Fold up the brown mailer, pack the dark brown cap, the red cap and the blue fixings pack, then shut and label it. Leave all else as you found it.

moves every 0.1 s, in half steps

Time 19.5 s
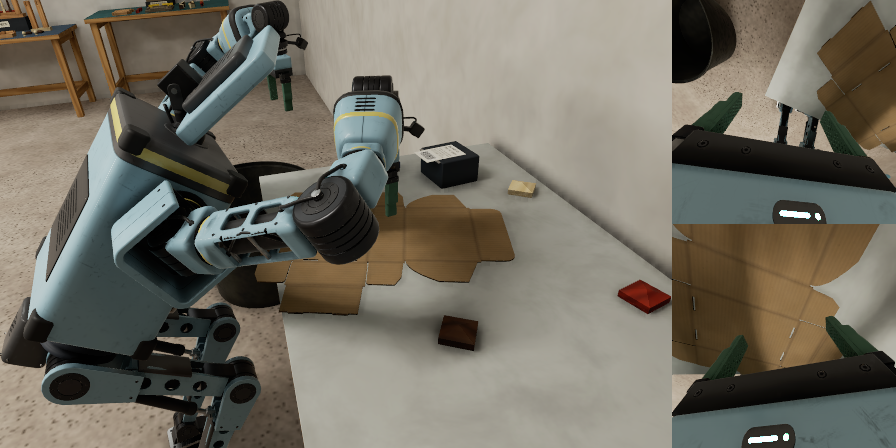C530 R512614474501600500542500409110e494581402 L456591577500600501542501409110e401569620

hold
B500501496
B500505486
B500510471
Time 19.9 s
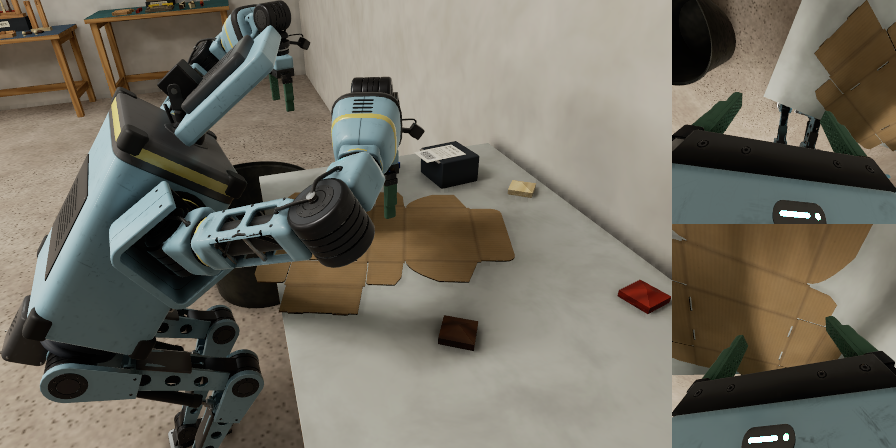C530 R511614472501600500539500408110e492581401 L458591576500600501540501408110e403569621

B499515457
B499519446
B500523437
B500525430
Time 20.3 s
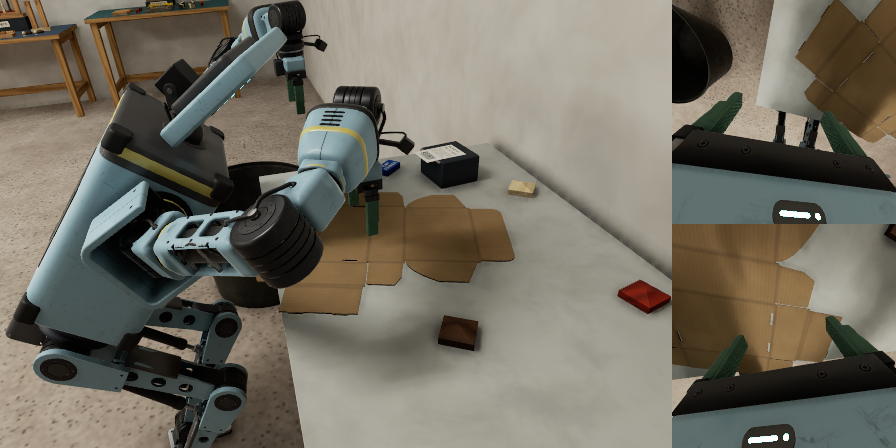C530 R505613459501600500525500403110e474581391 L467591570500600501526501403110e420569622

B500526426
B500525427
B501524429
B500522435
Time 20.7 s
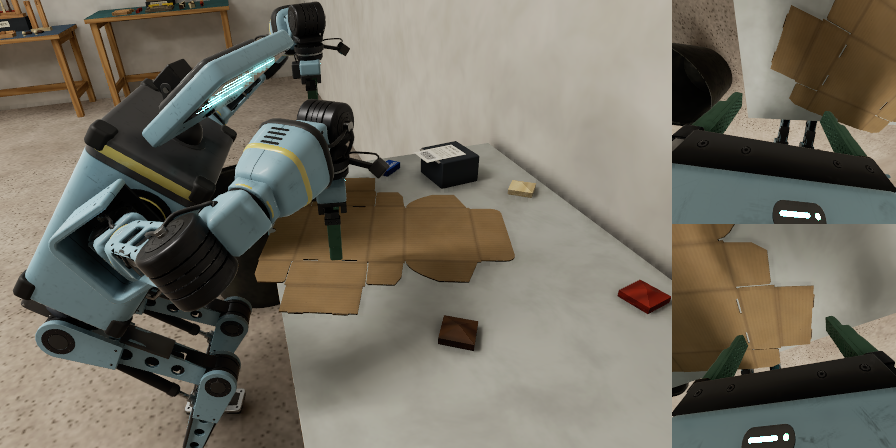C530 R490613439501600500501500400110e447581382 L480591556500600501502501400110e445569619

B500520443
B500516454
B500512467
B500507481
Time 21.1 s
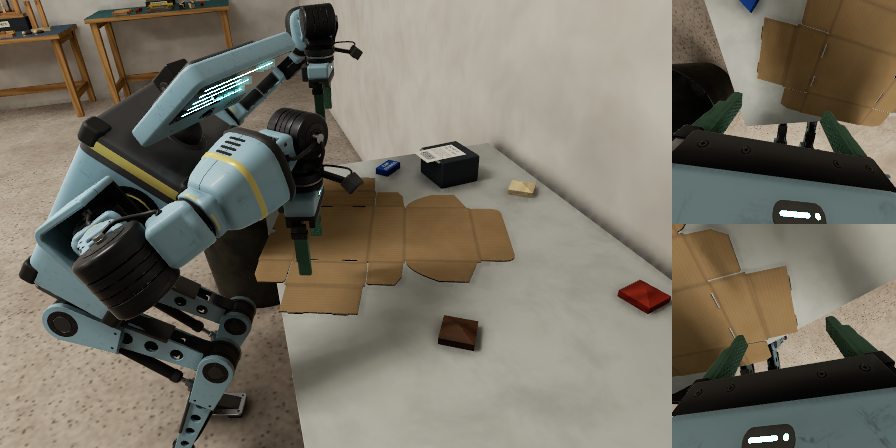C530 R481614431501600500489500401110e428581379 L486591549500600501490501401110e461569614

hold
hold
R484510516502500500460 L485524495498500500460 B500500500
R468518536504500500460 L473548493496500500460
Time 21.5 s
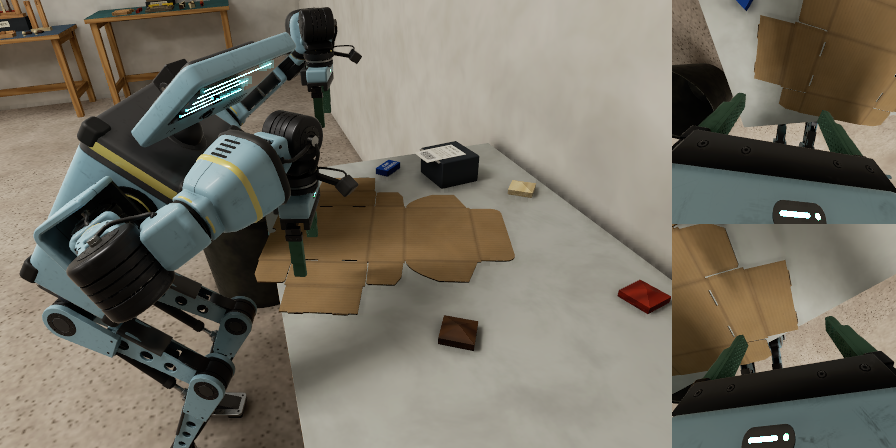C530 R478615433501600501488501401102e426582379 L484594547500600500488500401094e462569614

R457522547506500499460 L463564494494500501460
R451526551506500501466 L459568492494500503473
R447528554506500501500e508518499 L457574490494500503500e505544526
R447528556506500499500 L457576490492500501500e506548521
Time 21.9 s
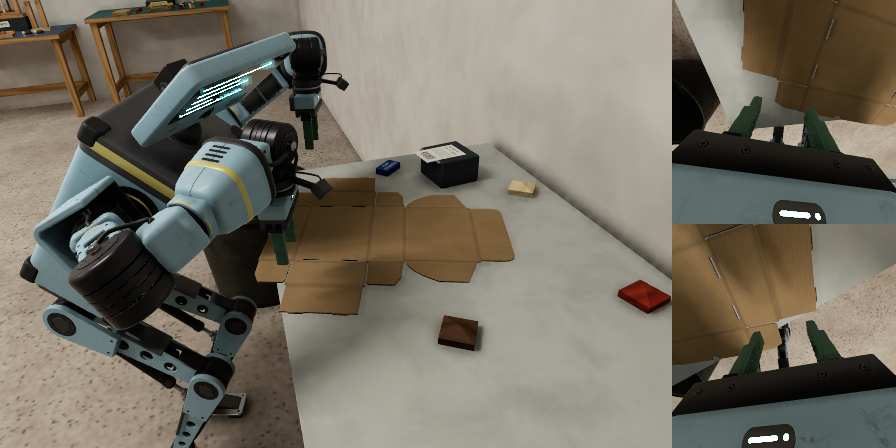C530 R467621444502600505488505401061e426584378 L475610546500600495488495401060e462577620

R449528556506500501500 L459574490492500501500e500540522
R451526553506498501500 L459570490494500503500e498530520
R455524547506498501500e519516506 L461564492494500503500
R462520540506500499500e519520504 L469554493494500501500
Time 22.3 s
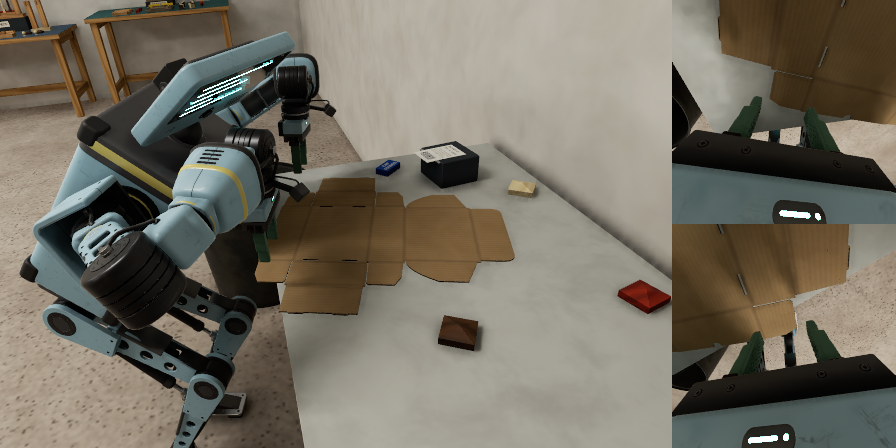C530 R457626456501600509489509401061e429585379 L467625544499600490489490401060e462584624

R478514522 L481532496
L494510499
R500500500
hold
R500506500 L500506500
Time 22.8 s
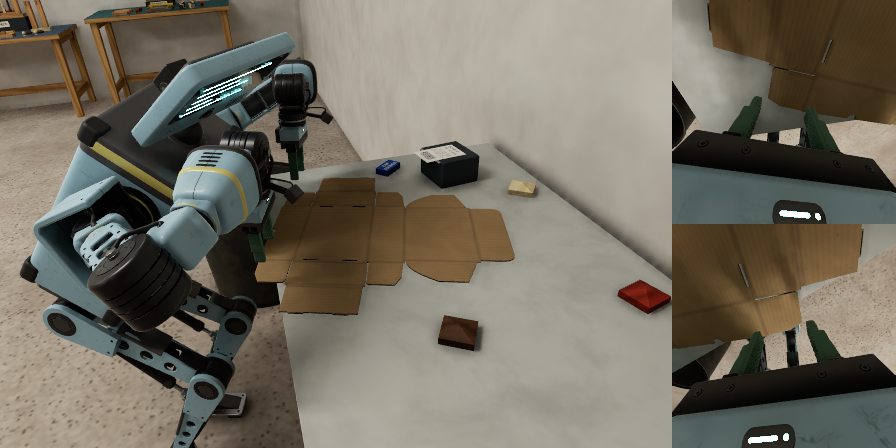C530 R455627458502599510488510401061e431587380 L466627543499599490488490401060e462586625

R500532500 L502536498502500500500
R502560500 L504564496
R502562498502500500500 L503566494502500500500
R500550500506500499500 L502552496502500500500
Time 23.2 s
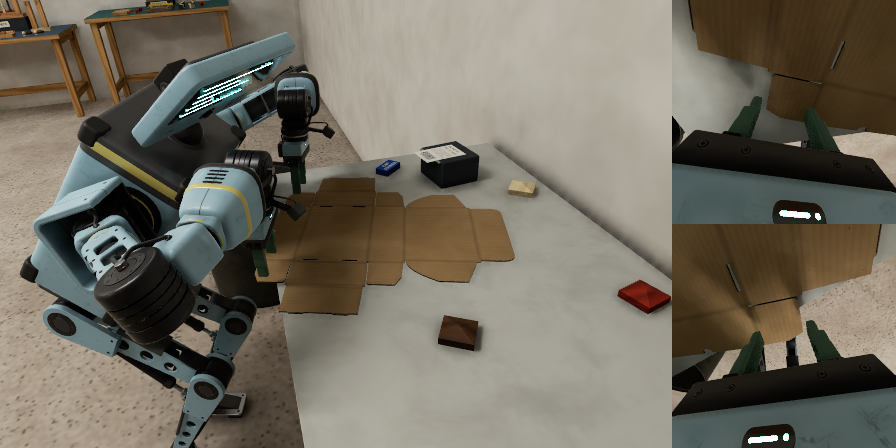C530 R456637457501599511488511401061e431592378 L466638543499600491489491401060e464591624

R500536500512500499500 L500538498502500500500
R500526500514500499500 L500528498
R500512500510500499500 L500516498e502500496
hold
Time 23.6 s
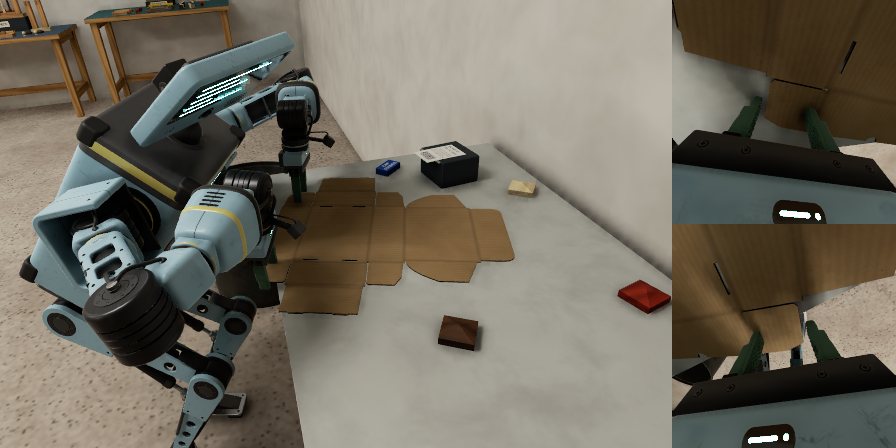C530 R456643457502598519489519402061e427597375 L466643542500600493489493401060e466593623

hold
hold
R502500500
hold
R504502500
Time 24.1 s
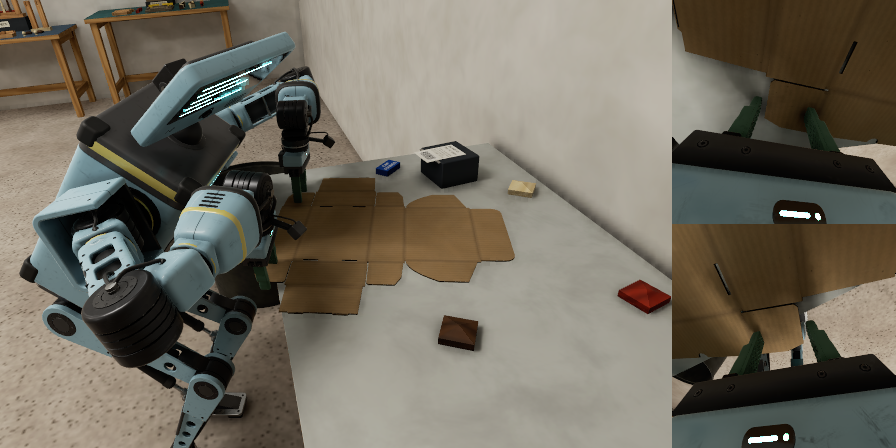C530 R456643457502598519489519403061e427597375 L466643542500600494489494401060e466592623

hold
hold
hold
R503500506 L499508494
R503500512 L499504488
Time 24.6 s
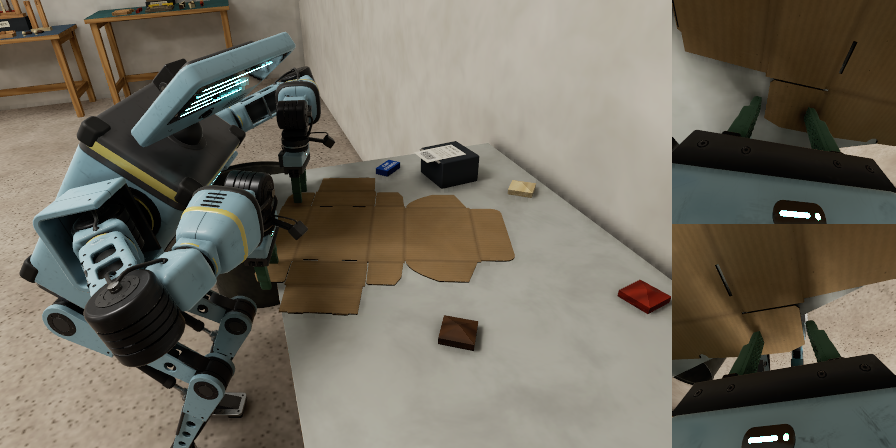C530 R456643458502598519489519402061e428597375 L466643542500600494489494401061e466592622

R502500516 L498502482
R501500514 L498504478
hold
R501500508
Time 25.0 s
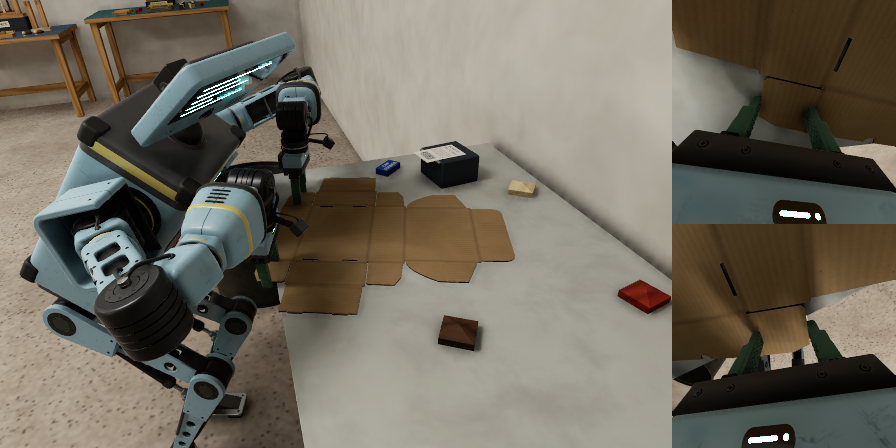C530 R456643460502598518488518402063e430597377 L466643541500600495489495401062e467592620

hold
hold
R501490508494500501500 L501492490490502501500
R501480508488500501500 L503482490486502501500
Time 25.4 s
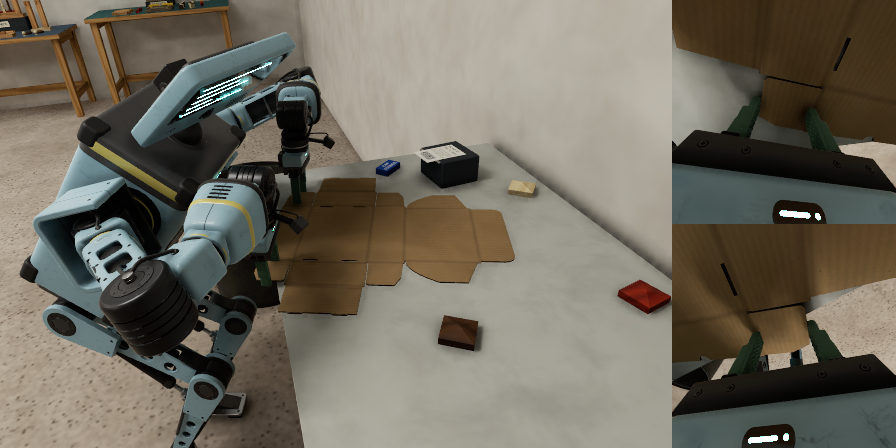C530 R456643459502599515488515402063e432596378 L466642540499600494488494401062e467592621

R501472512500500500500 L503470490482500502500
R501466514514500499500e485486493 L501462486478500502500
R502462516520500498500 L500458480478500502500
R502462522520500498500 L500460476478500502500
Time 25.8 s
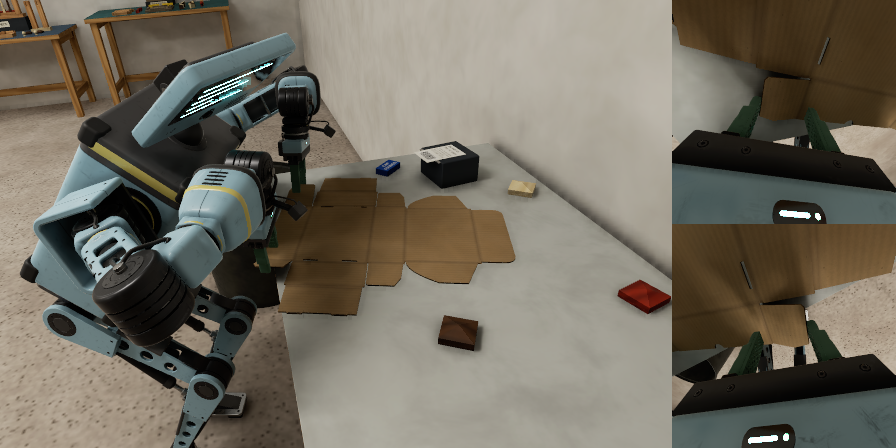C530 R456634462502598519488520403062e431592378 L466634539498598481488481402061e464592625

R502466524518500498500 L499464474480500502500
R502474518514500499500 L498472480486500501500e494492505
R501482510508500499500 L499482488492500501500e496492502
L500492496e496494502
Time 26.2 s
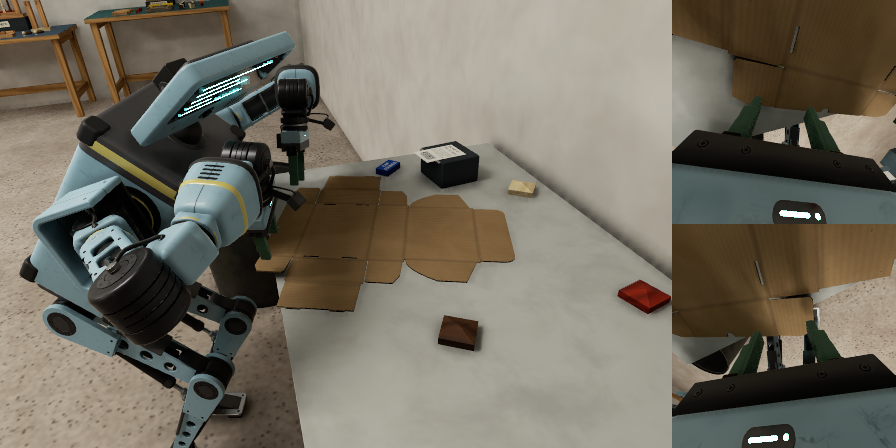C530 R457630465503596527488528405061e430591378 L466629535497596473488473404060e463590625

R498504484504500500500 L502504518496500500500
R496514464508500499500 L504512536492500501500
R494530462510500499500 L502530538490500501500
R495542470508500499500 L503542528490500501500
